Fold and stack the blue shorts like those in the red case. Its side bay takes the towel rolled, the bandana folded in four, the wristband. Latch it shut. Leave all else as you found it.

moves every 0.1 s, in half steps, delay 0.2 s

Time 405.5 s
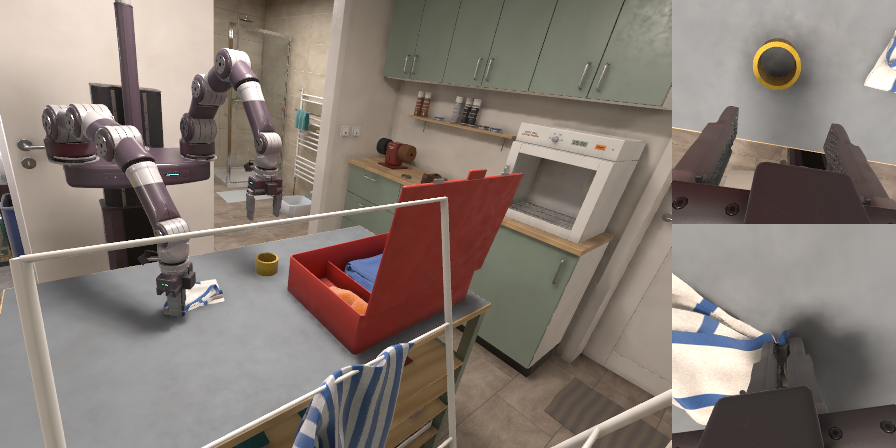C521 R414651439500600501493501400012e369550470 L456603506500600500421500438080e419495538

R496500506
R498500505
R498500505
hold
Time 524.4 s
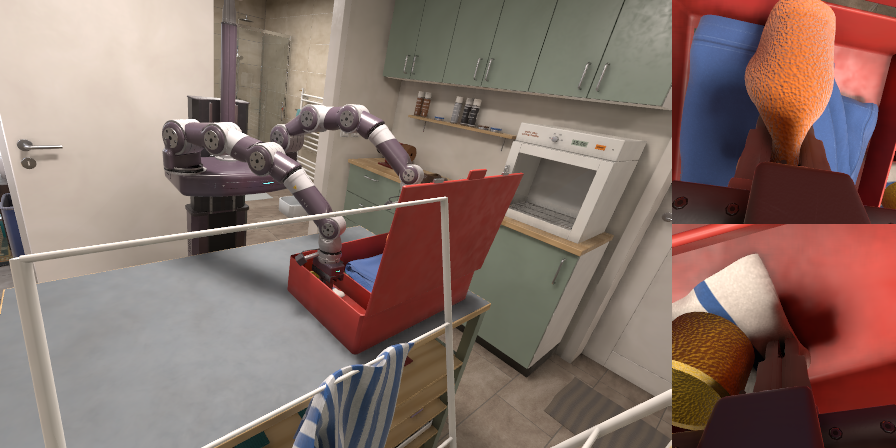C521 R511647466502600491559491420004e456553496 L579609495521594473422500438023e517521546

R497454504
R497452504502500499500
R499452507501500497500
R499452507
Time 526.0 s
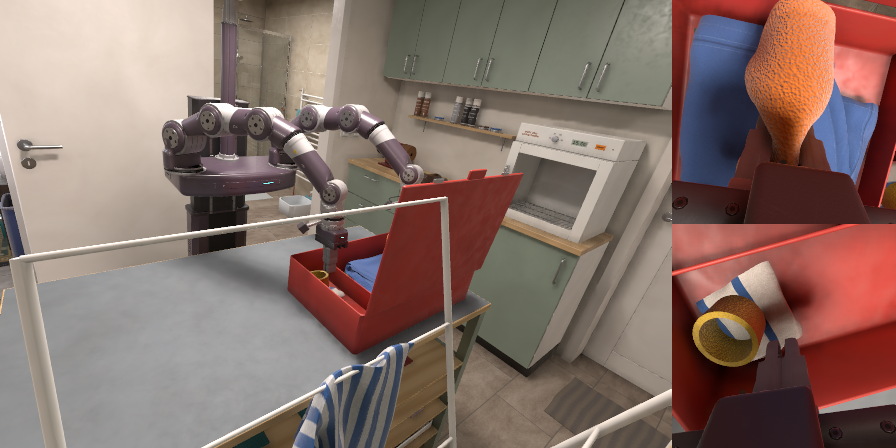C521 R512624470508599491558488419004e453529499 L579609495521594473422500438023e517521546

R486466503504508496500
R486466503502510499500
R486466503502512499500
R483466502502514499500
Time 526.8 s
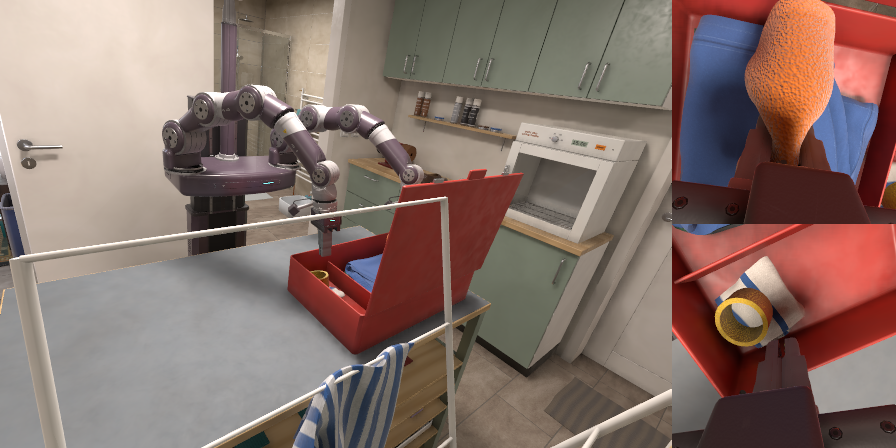C521 R507610470512599494543489410004e447516499 L579609495521594473422500438023e517521546

R473484500500518496500 L481498489
R469486500500520496500 L477496485
R466486499501522493500 L475496481
R463486498500522491500 L471496479
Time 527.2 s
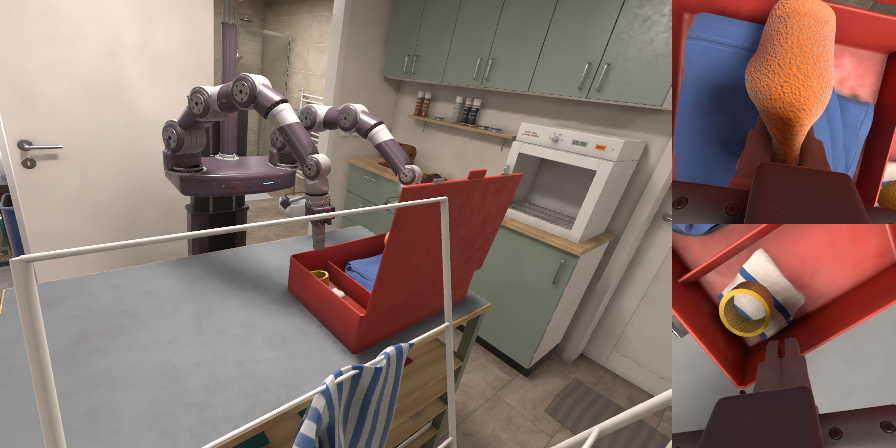C521 R501607470515599492531488406004e443509500 L577609493521594473421500438023e516521545

R461488497499522489500 L469496478
R458488497498524487500 L469498478
R458488497498524487500 L468498476
R457490499500524487500 L467498474
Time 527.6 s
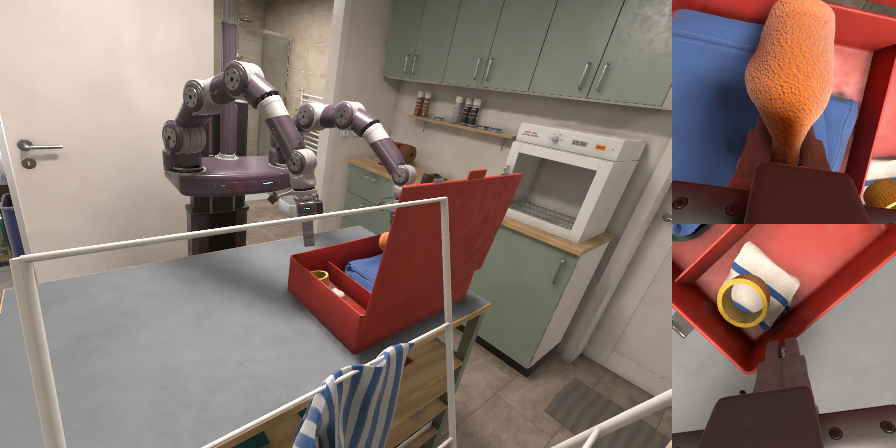C521 R494605470520597489514486402004e437503501 L571609489521594473422500438023e513519543

R456492497499524485500 L463498471499502498500
R458494497499524485500 L463500471
R461494497499524485500 L462498470
R462496499499524485500 L462498470498500501500
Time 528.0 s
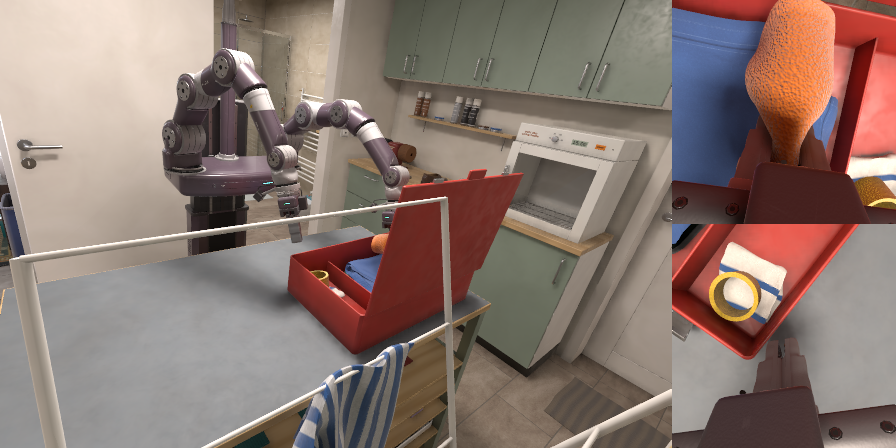C521 R485603469528594484494485401004e430497502 L564609483522594473421500439023e510518540

R464498500497522486500 L462500470
R466498499497520486500 L462500470497500499500
R466500499499520485500 L462500470
R469500500498518483500 L462500470
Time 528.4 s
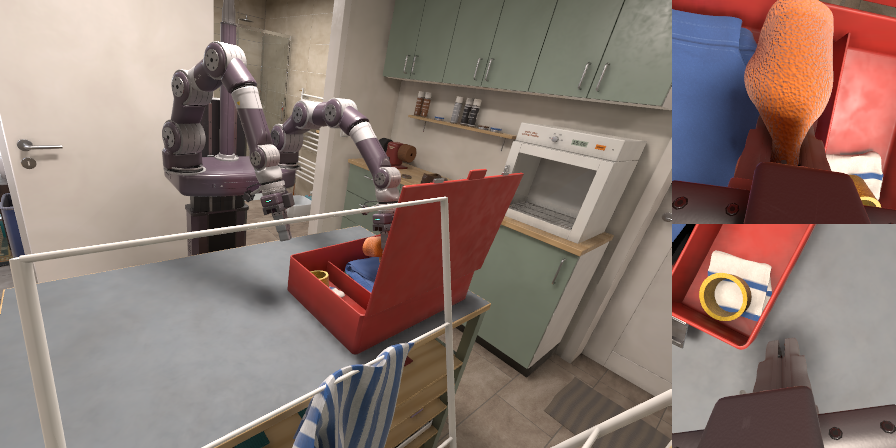C521 R478603469536590477476485404004e424493504 L557610476521594472421500438023e506518536

R469500500498518483500 L462502470
R471502501498518483500 L463502471
R471502501496516484500 L463502471497500499500
R474502502496514484500 L465504471
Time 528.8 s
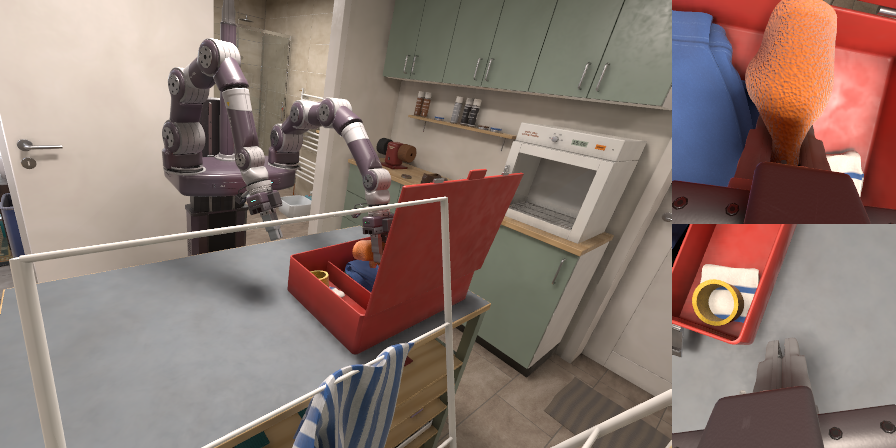C521 R471603469543585470461488409004e420492505 L549610470522593472421500439023e501518533

R474502502498514483500e499508494 L468506471
R476504501498514483500e503510492 L470506472499500498500
R479506502496514484500e504512491 L471506474
R479506502496512484500 L472506476497500499500
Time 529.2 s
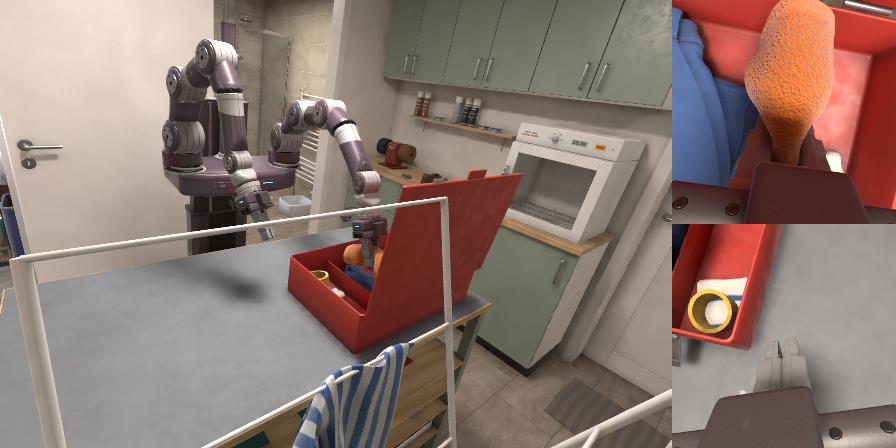C521 R466604469550579464450492414004e418493504 L542612463522593471421500439023e498519529

R481504503496510484500 L473506478
R481504503497510486500 L474506479497500499500
R483504502497508486500 L478506482
R486506503498508487500 L480506483
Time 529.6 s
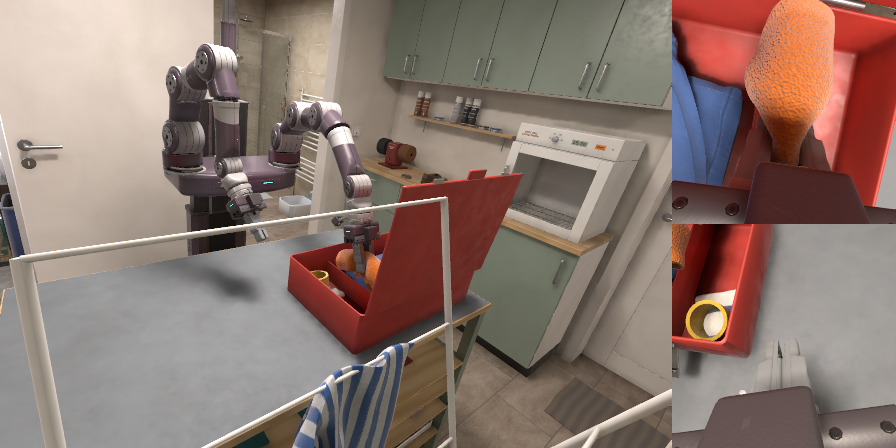C521 R462605469555572457442496419004e419495503 L536614458523593470421500438023e494521526

R486504503496506488500 L484504486499500498500
R490502503 L489500492
R496500502499502498500
hold
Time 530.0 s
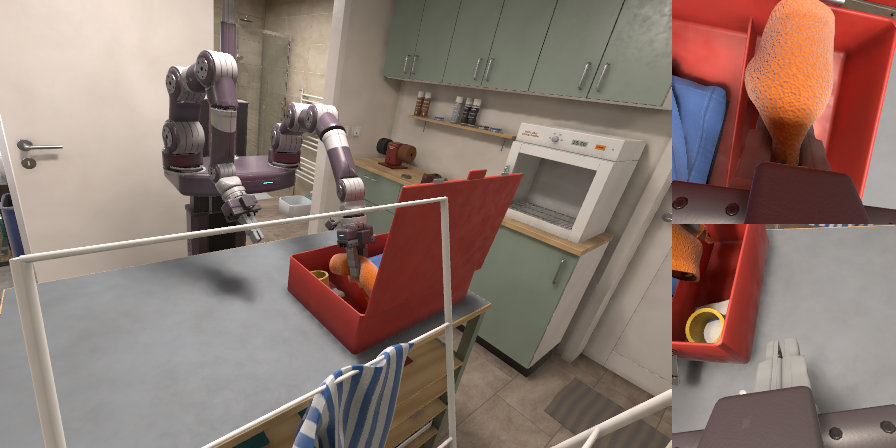C521 R459606469559566453438500422004e419499501 L532615454524592469421500439023e492523524

L499498503
hold
hold
R499498503
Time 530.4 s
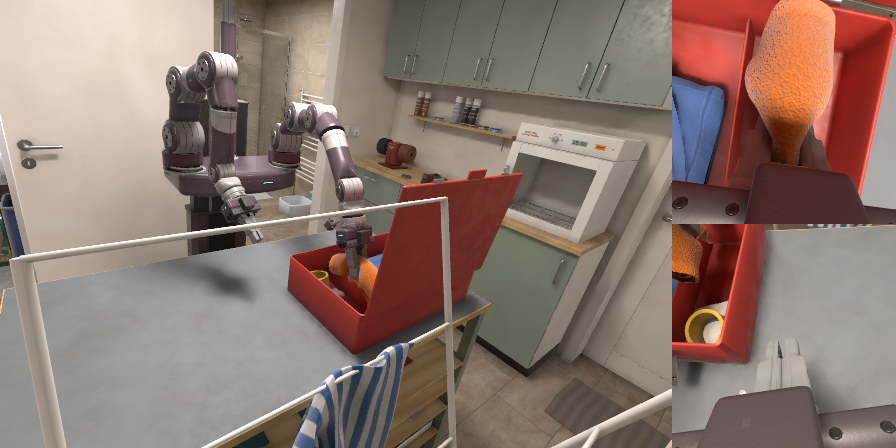C521 R459606469559566453437500422004e420500501 L532615454524592469421500439023e492523523

hold
hold
hold
hold
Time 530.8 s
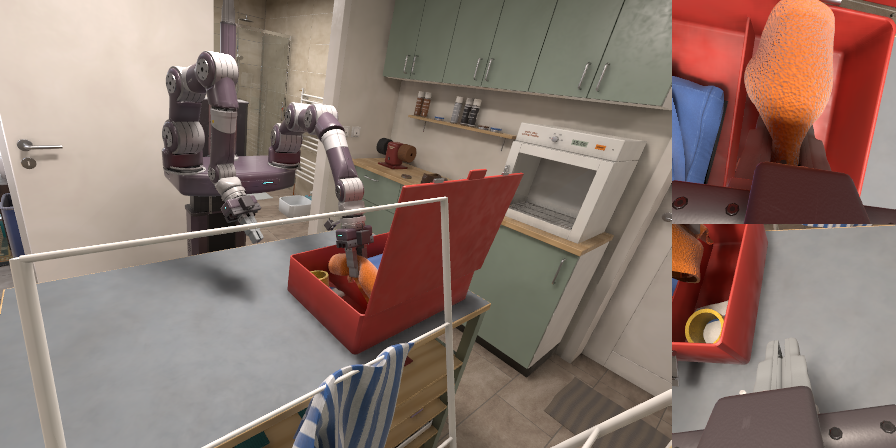C521 R459606469559566453437500422004e420500501 L532615454524592469421500439023e492524523

hold
L495502498
L491506496
L488506495
L487506493
L487510493
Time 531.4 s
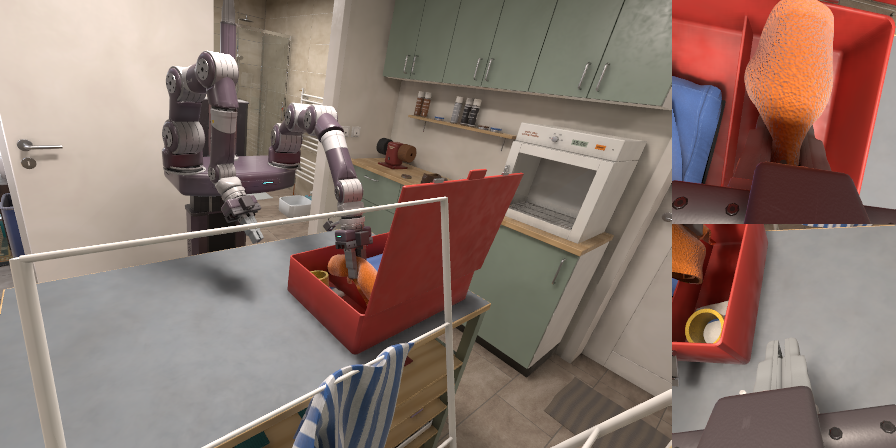C521 R459606469559566453437500422004e420500501 L531616453524592469421500439023e491524523

L487512493
L488512495
L490512494
L491516496
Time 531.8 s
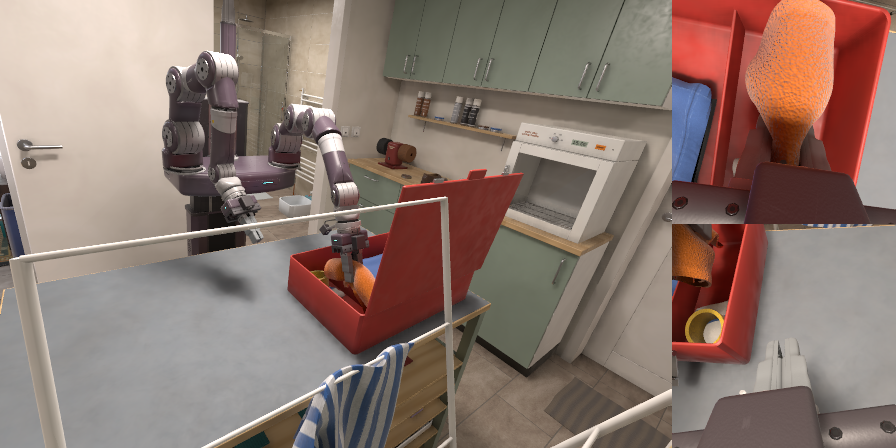C521 R459606469559566453437500422004e420500501 L529619452524592469421500439023e490527521

L492518497
L495518498
L496518497
L497522499
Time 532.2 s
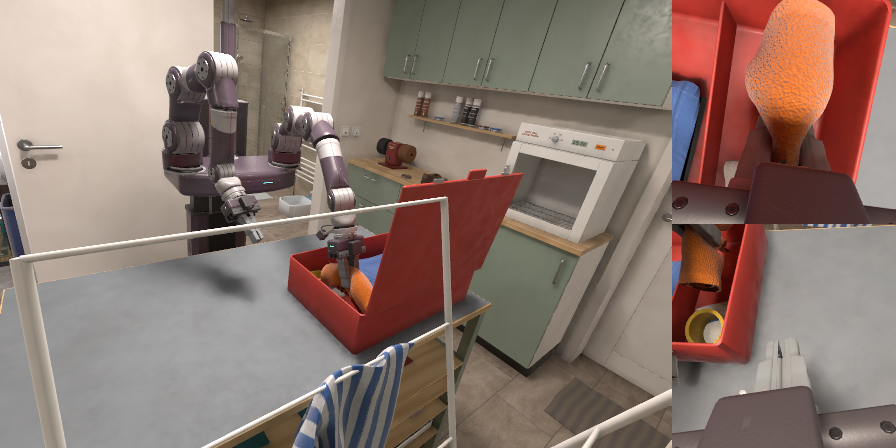C521 R459606469559566453437500422004e420500501 L527622450524592469421500439023e489530520

L497524499
L498524501
L498522501
L502522504
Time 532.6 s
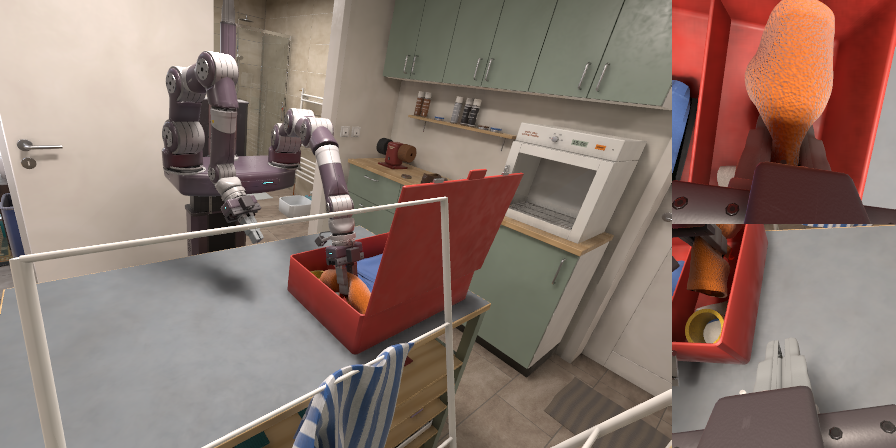C521 R459606469559566453437500422004e420500501 L527627450524592469421500439023e489534519

L504522504
L508522507
L508520507501500502500
L510518506
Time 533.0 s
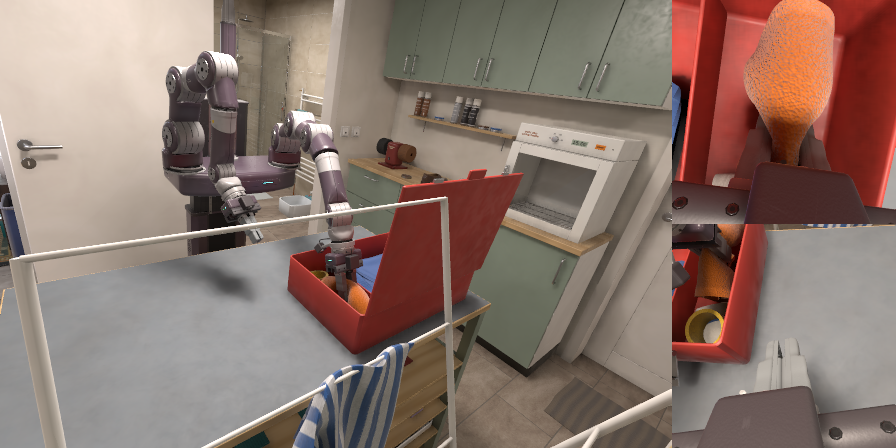C521 R459606469559566453437500422004e420500501 L527633450524592469421500439023e490538518

L510520506
L509520509
L508518507501500502500
L508516507
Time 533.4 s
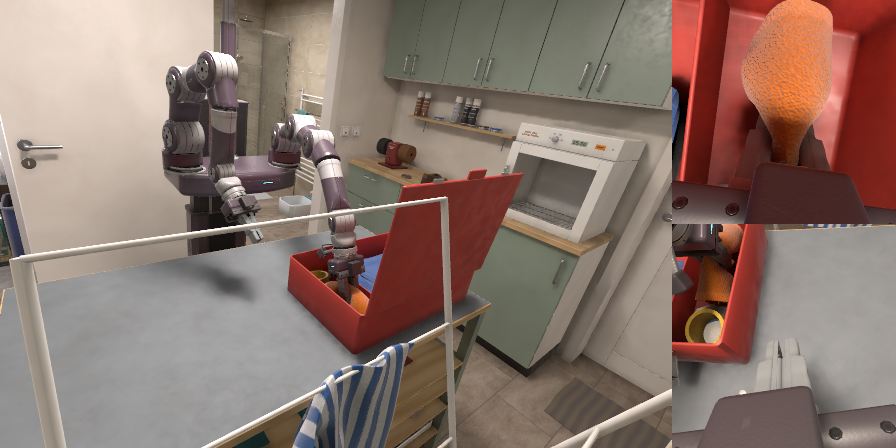C521 R459606469559566453437500422004e420500501 L530638451523593470421500439023e492542518

L508516507
L507516505
L507514505500498500500
L505512506503500501500
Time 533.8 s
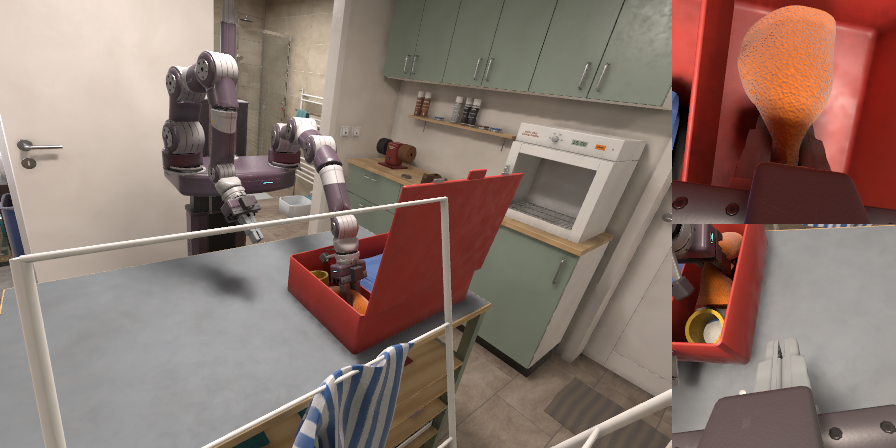C521 R459606469559566453437500422004e420500501 L532642452522593471421500439023e493546518

L503512505
L504510503501500502500
L502508504501498502500
L501504502501500502500
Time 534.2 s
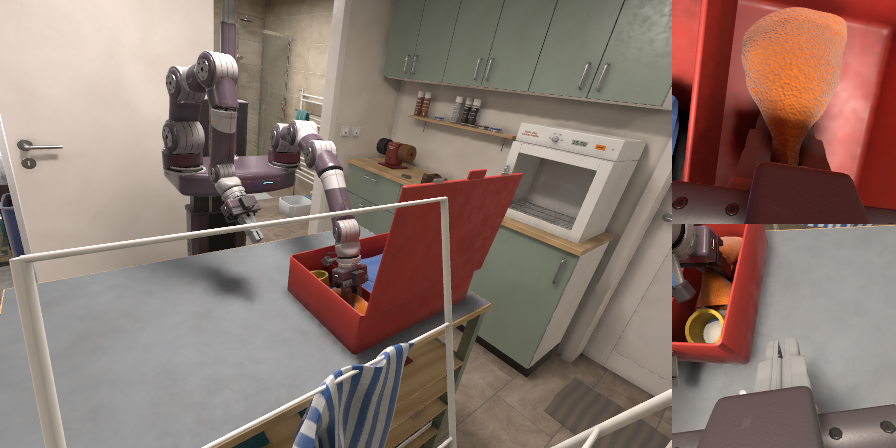C521 R459606469559566453437500422004e420500501 L533645452522593472421500439023e494550518

hold
hold
hold
L498498501500500500510
